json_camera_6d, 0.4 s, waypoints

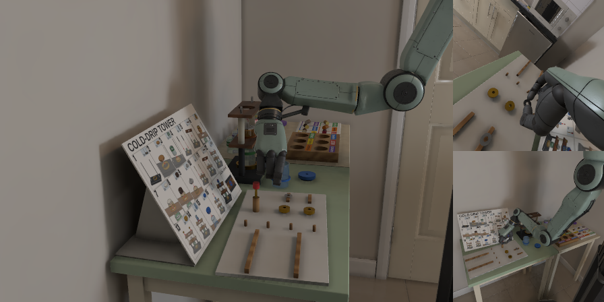R 128 84 1186, 1 96 29, -11 29 -95, 6, tips 22 38 129, 24 71 131, 8 54 77, -13 51 69. Base. Camera 529, -1 -95 -30
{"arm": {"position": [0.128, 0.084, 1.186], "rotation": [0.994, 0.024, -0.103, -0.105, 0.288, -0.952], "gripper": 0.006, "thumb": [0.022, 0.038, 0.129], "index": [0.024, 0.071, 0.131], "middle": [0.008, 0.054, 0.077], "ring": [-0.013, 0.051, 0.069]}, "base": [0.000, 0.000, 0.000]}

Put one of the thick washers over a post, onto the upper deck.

{"arm": {"position": [0.155, -0.023, 1.281], "rotation": [0.889, 0.132, -0.439, -0.458, 0.261, -0.850], "gripper": 0.000, "thumb": [0.022, 0.042, 0.127], "index": [0.025, 0.068, 0.129], "middle": [0.008, 0.054, 0.077], "ring": [-0.013, 0.051, 0.069]}, "base": [0.000, 0.000, 0.000]}
